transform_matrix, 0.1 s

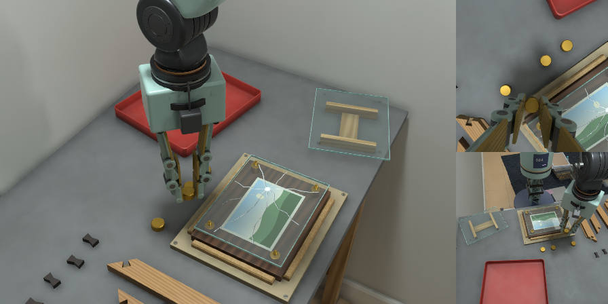R 842 -61 98, -2 0 -100, -70 -72 1, 24. Camera 456 507 808, 35 -65 -68, -87 -49 2
matrix: 0.715 -0.699 -0.019 0.842 -0.699 -0.715 0.003 -0.061 -0.016 0.011 -1.000 0.098; gripper: 0.024

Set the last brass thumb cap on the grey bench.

matrix: 0.625 -0.781 -0.005 0.870 -0.781 -0.625 -0.001 -0.070 -0.002 0.005 -1.000 0.076; gripper: 0.000
